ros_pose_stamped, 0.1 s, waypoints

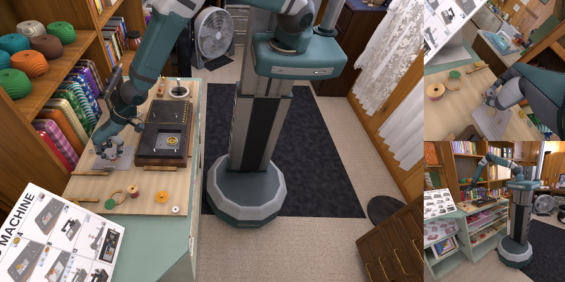R 402 -579 992, 10 0 -99, 35 -94 4, 9, tips 16 30 124, 16 63 125, 7 45 63. Base. Camera 869 -259 1606, -66 1 -75, -1 100 2
pose: {position: {x: 0.4024, y: -0.5795, z: 0.9916}, orientation: {x: 0.983, y: 0.178, z: 0.051, w: 0.010}}
gripper: {position: 0.0091}
thumb: {thumb_x: 0.0156, thumb_y: 0.0298, thumb_z: 0.1242}
index: {index_x: 0.0159, index_y: 0.0630, index_z: 0.1250}
middle: {middle_x: 0.0066, middle_y: 0.0449, middle_z: 0.0626}
base: {forward: 0.0000, left: 0.0000, turn_left: 0.000}

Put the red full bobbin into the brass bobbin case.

pose: {position: {x: 0.3711, y: -0.5333, z: 0.9905}, orientation: {x: 0.981, y: 0.186, z: 0.048, w: 0.004}}
gripper: {position: 0.0000}
thumb: {thumb_x: 0.0165, thumb_y: 0.0422, thumb_z: 0.1210}
index: {index_x: 0.0173, index_y: 0.0519, index_z: 0.1216}
middle: {middle_x: 0.0066, middle_y: 0.0444, middle_z: 0.0633}
base: {forward: -0.0001, left: 0.0000, turn_left: 0.000}
